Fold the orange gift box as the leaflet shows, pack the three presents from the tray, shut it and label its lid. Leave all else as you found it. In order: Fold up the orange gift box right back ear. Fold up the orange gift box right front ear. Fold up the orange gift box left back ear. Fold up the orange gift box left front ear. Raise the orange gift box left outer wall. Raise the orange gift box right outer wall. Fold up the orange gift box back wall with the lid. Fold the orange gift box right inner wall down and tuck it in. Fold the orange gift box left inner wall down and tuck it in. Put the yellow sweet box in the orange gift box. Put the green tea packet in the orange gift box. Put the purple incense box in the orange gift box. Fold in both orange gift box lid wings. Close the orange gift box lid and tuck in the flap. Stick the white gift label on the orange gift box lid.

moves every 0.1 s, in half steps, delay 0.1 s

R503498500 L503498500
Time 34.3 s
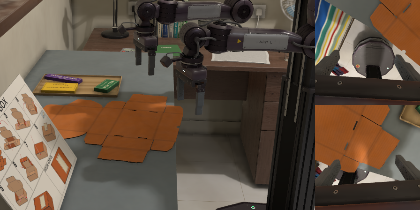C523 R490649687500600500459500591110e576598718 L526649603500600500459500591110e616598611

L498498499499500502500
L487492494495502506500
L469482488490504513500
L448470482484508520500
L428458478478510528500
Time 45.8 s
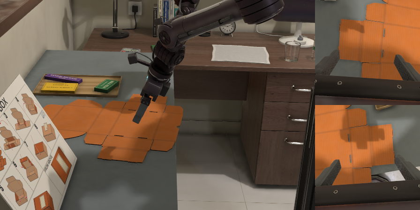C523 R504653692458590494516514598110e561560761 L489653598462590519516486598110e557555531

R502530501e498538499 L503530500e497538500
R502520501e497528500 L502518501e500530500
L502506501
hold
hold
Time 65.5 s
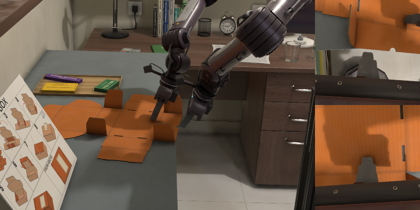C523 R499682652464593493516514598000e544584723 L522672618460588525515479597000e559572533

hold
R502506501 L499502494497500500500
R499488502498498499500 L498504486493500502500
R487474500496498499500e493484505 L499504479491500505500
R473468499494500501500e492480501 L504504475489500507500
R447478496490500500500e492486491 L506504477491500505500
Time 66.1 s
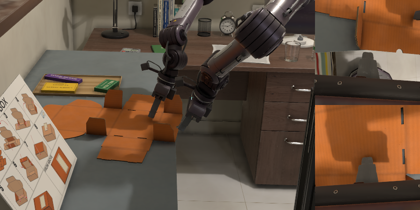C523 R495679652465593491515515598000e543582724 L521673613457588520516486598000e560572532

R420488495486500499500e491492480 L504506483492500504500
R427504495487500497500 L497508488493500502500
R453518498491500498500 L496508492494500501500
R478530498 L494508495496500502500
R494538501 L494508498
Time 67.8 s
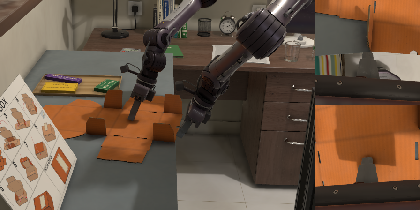C523 R479682651465592482515525596000e542584717 L519677610455588513516493598000e559573533

hold
L490502503
L481498505
L475488506503500500500
L471476505506500499500
L461466504508500499500
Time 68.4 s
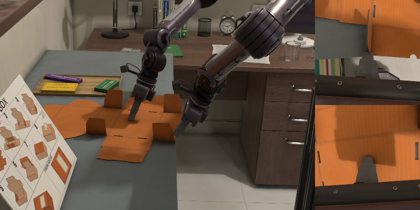C523 R479682651465592482515525596000e542584717 L516675610455588515516492598000e559572533

L451462504508500499500
L442464505510498500500e493480499
L437472509511498499500
L433480508511500499500
L433490508508500499500
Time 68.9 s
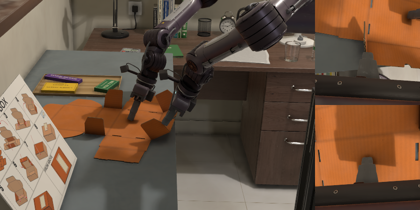C523 R479682651464592482515525596000e542584717 L505666612457587522516483597000e557568533

L434496509506500499500
L437504509506500499500
L444514506
L453522504e474508523
L470524502
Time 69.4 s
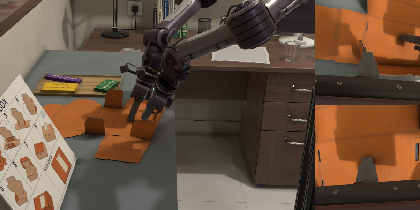C523 R479682651465592482515525596000e542584717 L489665614457586527516478596000e551569538

L486520502
L492500504
L492478507498500499510
L491460505497500500507
L492460494494500501518
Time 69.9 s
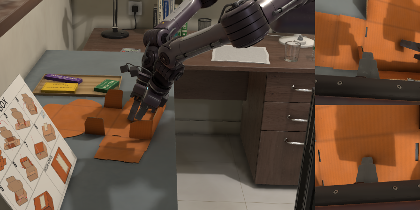C523 R479682651465592482515525596000e542584718 L486662616457586527516478596000e550568538

L487474477493500499500
L478492460493500499529
L472508442491500498500e505484491
L472520429491500498538
L478530421491500498500
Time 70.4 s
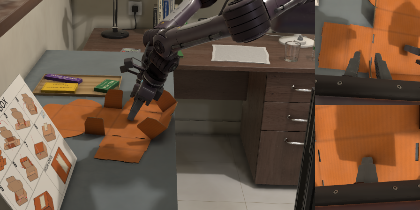C523 R479682651465592482515525596000e542584717 L481658605457588520516485598042e552564536

L487540423494500498522
L487548436494500498500
L486554448492500497503
L481560467492502497500
L481562479492502497500
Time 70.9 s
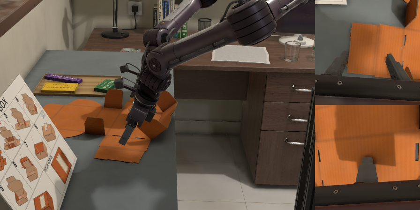C523 R479682651465592482515525596000e542584717 L477671587459590515516491598074e552568537

L489554494e475520528
L496542505
L498528506
L502520504
L500510503
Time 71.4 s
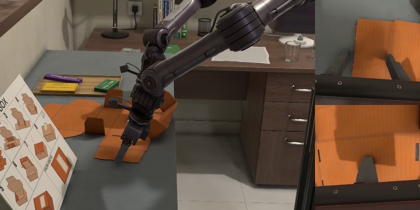C523 R479682651465592482515525596000e542584717 L475682587461591512516494598074e549572541

hold
hold
L496510502
L493510502502502497500
L488510503
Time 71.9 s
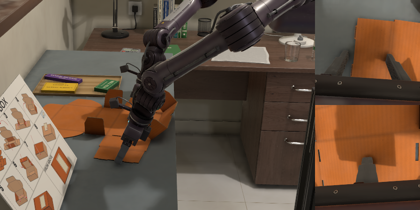C523 R479682651465592482515525596000e542584717 L475682587460591511516495599074e548572542

L485510503503504500500
L487510507
L491510511
L493508518
L496508525
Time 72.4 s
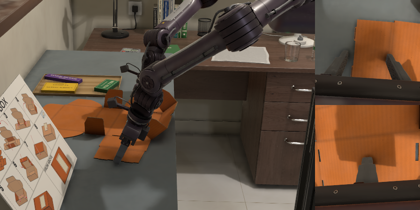C523 R479682651464592482515525596000e542584717 L474682587461592511517496598075e547573543

L497508526
L498508524
L498502522507504501500
L499492517511504499500
L498480516514502498500
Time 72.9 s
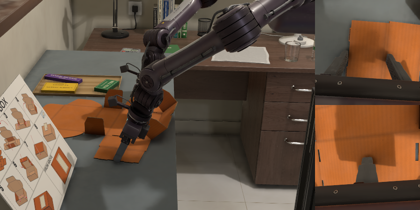C523 R479682651465592482515525596000e542584717 L474682590461591512517495598076e547573543

L496468517517502498500
L498458522522502497500
L500452528528502497500
L503452538528502497500
L503458544524504496486
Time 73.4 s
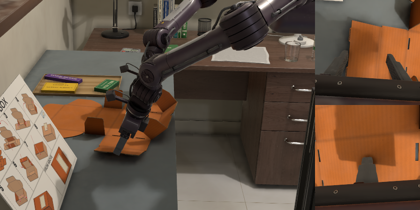C523 R479682651465592482515524596000e542584717 L474673591463589526516478596076e552569537

L504478539518504497500e504494495
L504502527511504499473e500498500
L505518517
L506522512506502499460
L508520522507504498460
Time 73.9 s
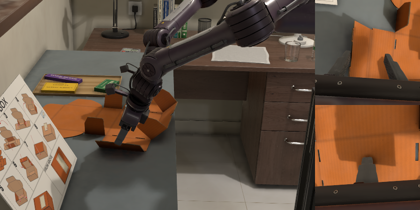C523 R479682651465592482515524596000e542584717 L475669593464587533517472594051e552568537

L499508507504502498460
L500502503503500500470
hold
hold
hold
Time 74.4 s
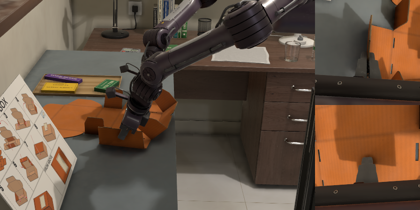C523 R479682651465592482515525596000e542584718 L475671595465587535517469594002e552569537

hold
L502492501
L503480505497500500500
L504468514494500501500
L505460522494500501500
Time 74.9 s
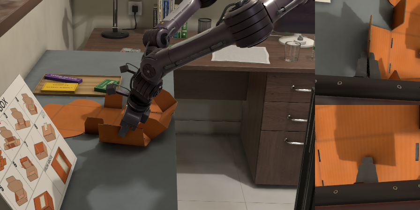C523 R479682651465592482515525596000e542584718 L475667596464588533517472594002e553567536

L507456533492500501500
L509458543489502501500
L510464552486502502500
L511472557485502503500e466486527
L511480560483502502500e459494539
